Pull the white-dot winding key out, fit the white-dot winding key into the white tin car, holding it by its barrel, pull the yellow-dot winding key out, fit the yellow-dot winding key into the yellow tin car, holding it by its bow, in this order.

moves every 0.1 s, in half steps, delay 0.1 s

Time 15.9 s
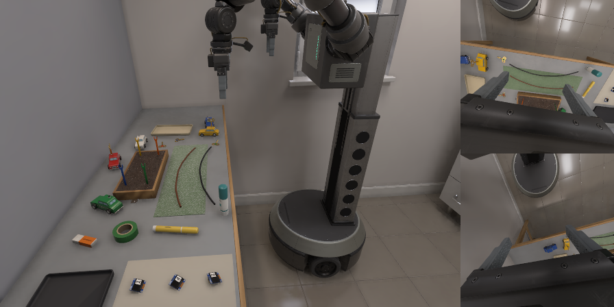C527 R541541574500600500499500400110e531459635 L491556469500600500499500400110e542474437

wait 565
B500500504
B500500512
B500500522
L502500496 B500500532
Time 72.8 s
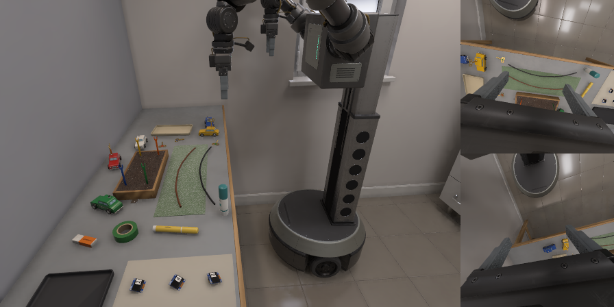C527 R540541572500600500501500400110e530459634 L493556467500600500501500400110e544474436

B500500541
B500500549
R501500498 L503500499 B500500558
B500500564
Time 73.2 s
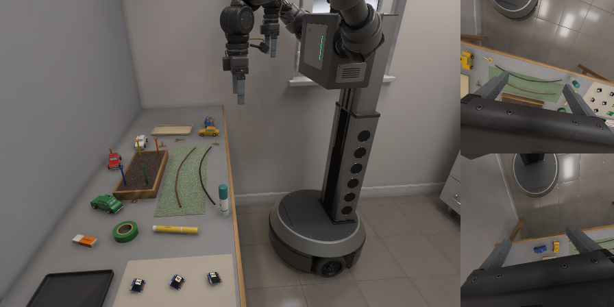C527 R539541562500600500514500401110e523459624 L505556452500600500514500401110e558475429

L503500499 B500500571
B500500575
B500500580
B500500584
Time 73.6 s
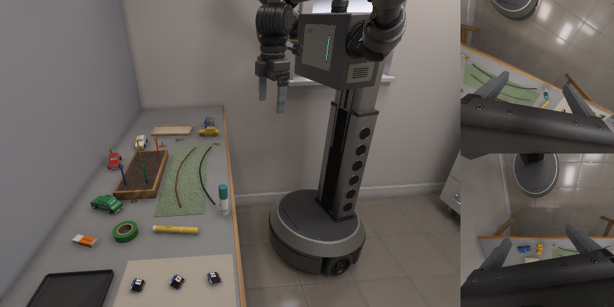C527 R541541546500600500534500406110e512459604 L530556430500600500534500406110e585475419

L503498499 B500500585
L502498501 B500500586
R502498501 B500500587
B500500585
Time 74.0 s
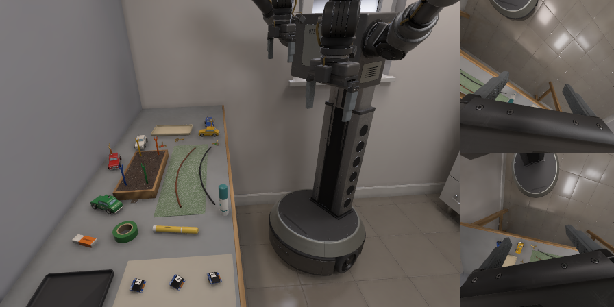C527 R546541527500600500556500417110e505459576 L564556413500600500556500417110e620475415

B500500582
B500500578
B500500575
B500500568
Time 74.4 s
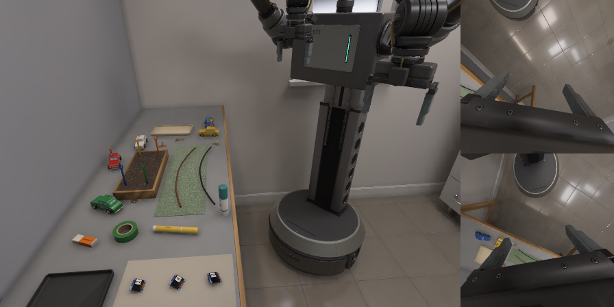C527 R556540511500600500573500432110e504459549 L600556404500600501573500432110e655475420

B500500561
L497500501 B500500554
B500500547
B500500538
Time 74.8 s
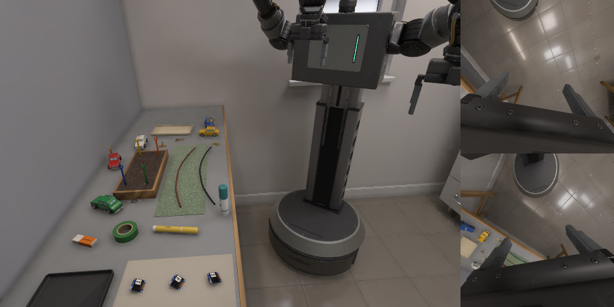C527 R566540501500600500584500446110e508459528 L627556403500600501584500446110e679475428

R497500501 L497498501 B500500529
B500500519
L496498500 B500500510
R497500503 B503500503
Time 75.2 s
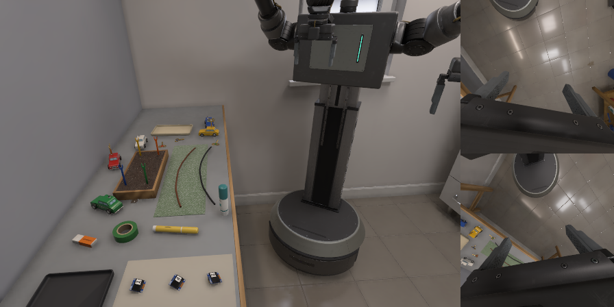C527 R570540497500600500588500452110e511459519 L639556404500600500588500452110e691475434

B510500500
B520500499
B530500499
B540500499
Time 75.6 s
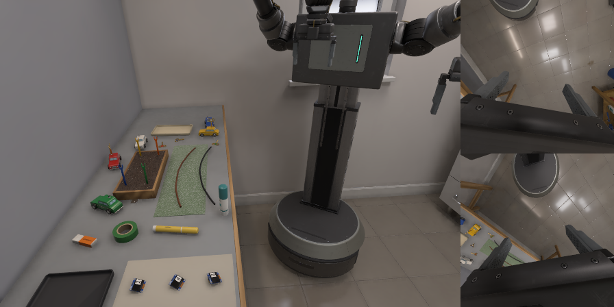C527 R568540494500600500588500452110e509459515 L636555400500600500588500452110e689475431

B548500499
R497502497 B556500500
B561500500
B566500500
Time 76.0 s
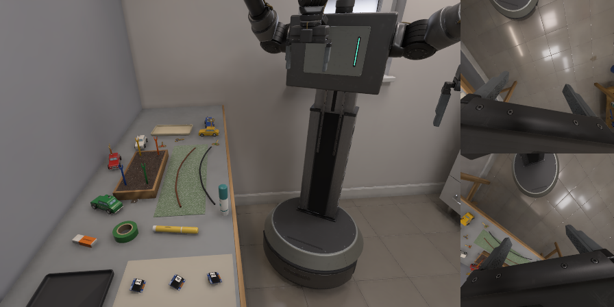C527 R558540475500600500588500452110e500459498 L626556382500600500588500452110e680475415

B570500499
B573500500
B574500500
B572500500
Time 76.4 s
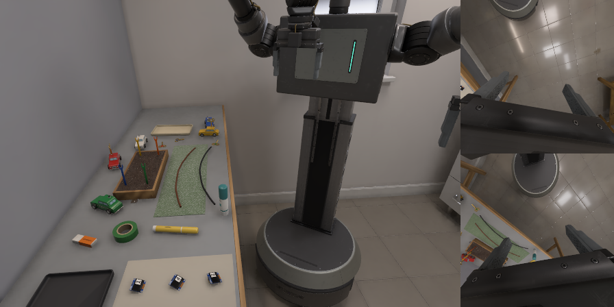C527 R544541449500600500588500452110e487459473 L612556356500600500588500452110e666475389

B570500499
B566500499
B562500500
B555500500
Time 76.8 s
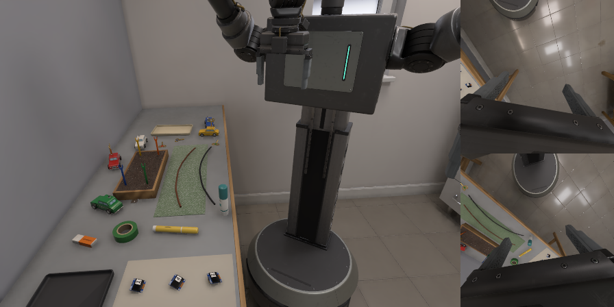C527 R530541424500600500588500452110e473459448 L598556331500600501588500452110e652475364

B548500500
B540500500
B531500500
B521500500
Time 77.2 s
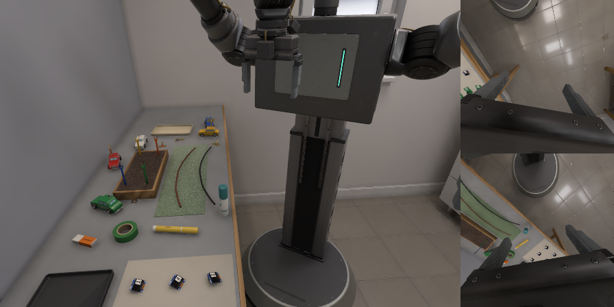C527 R521541407500600500588500452110e463459430 L589556314500600501588500452110e643475346

B511500500
B503500498
B500500492
B499500484
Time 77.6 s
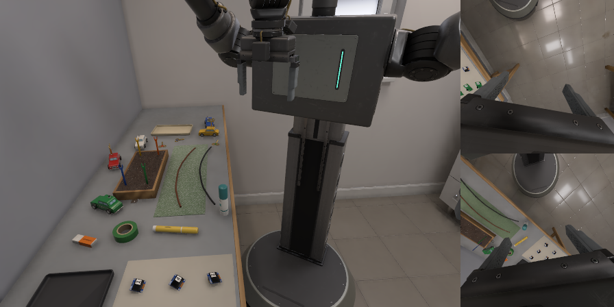C527 R519541404500600500588500452110e460459425 L587556310500600501588500452110e640475341

L497500501 B500500477
B500500469
L494500499 B500500462
B500500454
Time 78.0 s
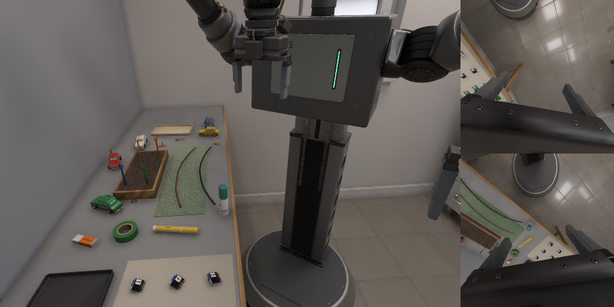C527 R514541408500600500584500446110e458459432 L575556309500600501584500446110e632475337

B500500448
L499498502 B500500441
B500500436
R497500501 B500500431
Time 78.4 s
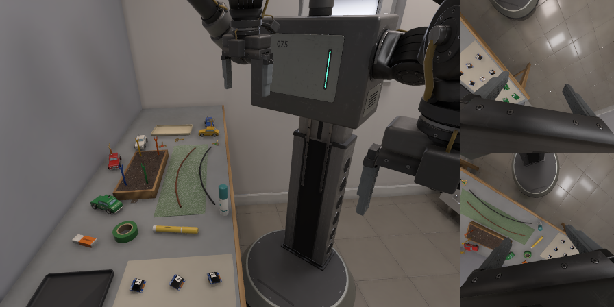C527 R506541417500600500575500433110e454459448 L551556310500600500575500433110e612474329

L497500501 B500500426
B500500421
B500500418
B500500416
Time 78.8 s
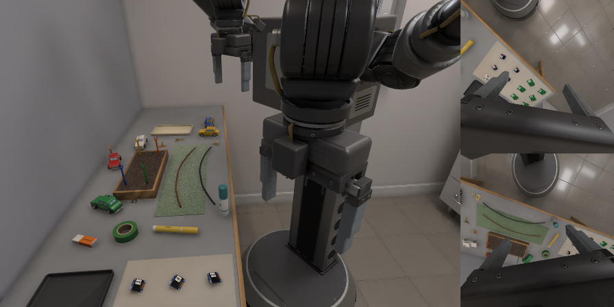C527 R497541431500600500558500419110e452459472 L517556318500600501558500419110e582474323

B500500414
L500500500 B500500412
B500500410
R501500503 B500500412
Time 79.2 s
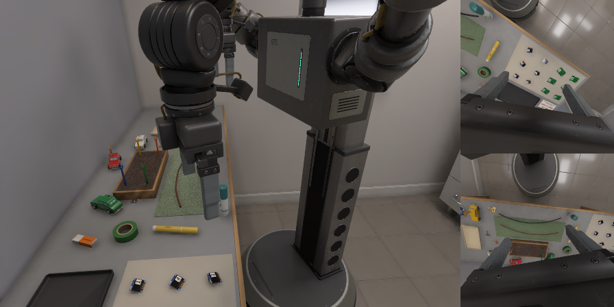C527 R490541450500600500537500407110e457459500 L482556335500600500537500407110e546474323

B500500412
B500500415
B500500416
B500500419
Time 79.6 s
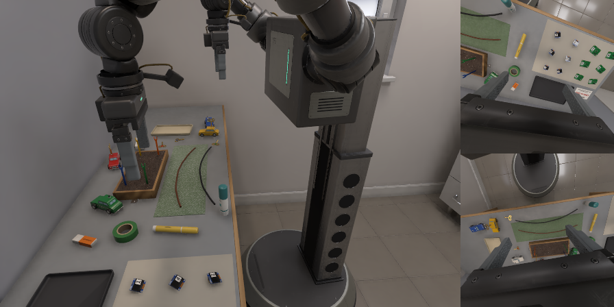C527 R489541470500600500512500401110e469459527 L452556360501600500512500401110e511474333

B500500423
B500500426
B500500432
B500500437
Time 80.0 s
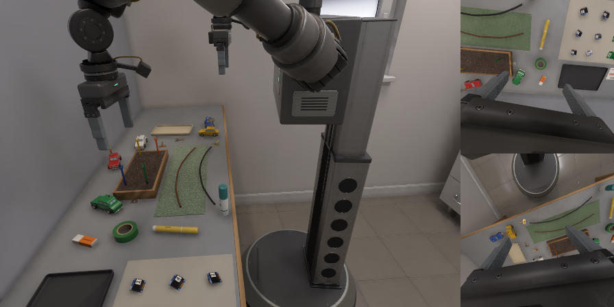C527 R491541487500600500491500400110e485459547 L432556388501600500491500400110e483474349

B500500443
L501500498 B500500451
L502500496 B500500456
B500500464
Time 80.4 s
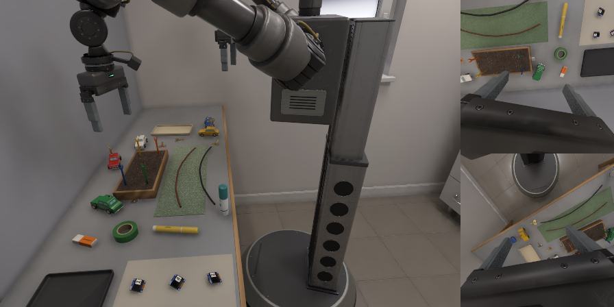C527 R496541499500600500475500403110e500459560 L421556410501600500475500403110e465474365

B500500471
R499500497 L501500498 B500500479
L501500498 B500500487
R499500497 L502500496
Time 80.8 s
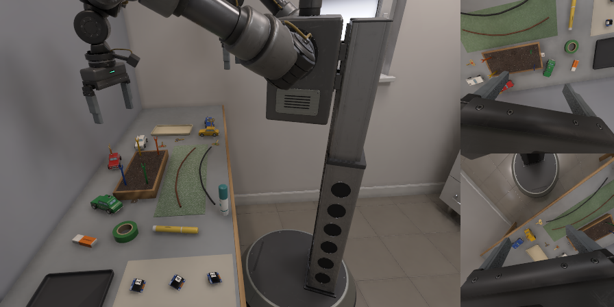C527 R498541504500600500467500405110e509459566 L418556422500600500468500405110e456475374

hold
hold
hold
hold
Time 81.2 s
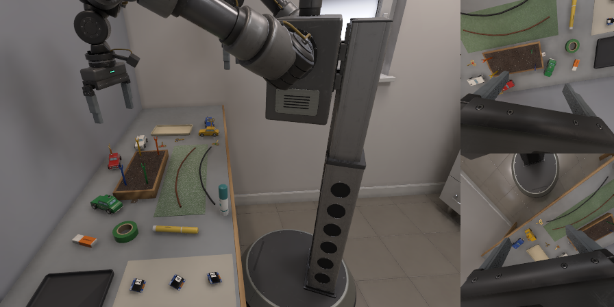C527 R499541504500600500467500406110e509459566 L417556422500600500467500406110e456475375

hold
hold
hold
hold
